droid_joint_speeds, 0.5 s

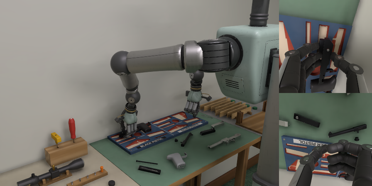R joints 86 27 -108 112 -73 -10 69, 430 -103 125, 0 -1 -100, -25 97 -1, 0, tips 0 0 146, 23 11 108, 0 11 108, -23 11 108. L joints 83 35 -117 83 -48 -16 -39, 616 240 47, 28 2 -96, 96 6 28, 14, tips 0 19 145, 23 -22 146, 0 -12 146, -23 -14 146. Torso joints 889. Base. Camera -533 1021 739, 75 -58 -32, -61 -79 0

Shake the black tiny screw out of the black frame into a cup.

[0.00, 0.00, 0.00, -0.01, 0.00, 0.00, -0.01, 1.00, 0.000, 0.000, 0.000, 0.000, 0.000, 0.000, 0.000, 0.000, 0.000, 0.000, 0.000, 0.000, -0.09, 0.13, -0.32, 0.50, 0.87, -1.16, -0.30, 1.00, 0.000, 0.000, 0.000, 0.000, 0.000, 0.000, 0.000, 0.000, 0.000, 0.000, 0.000, 0.000, 0.000, 0.000, 0.000, 0.000]
